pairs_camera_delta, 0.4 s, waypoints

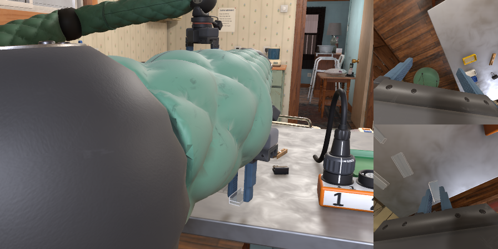R 95 120 653, -1 97 23, 84 13 -52, 19. L 46 -183 1169, -1 97 23, 59 19 -78, 110. Camera 300, 1 -97 -23

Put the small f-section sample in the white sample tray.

R: position x=+0 y=-53 z=+49 rotation rx=-0.2 ry=+15.4 rz=+3.7 grip=-8 | L: position x=+0 y=+0 z=+0 rotation rx=+0.0 ry=+0.0 rz=-0.1
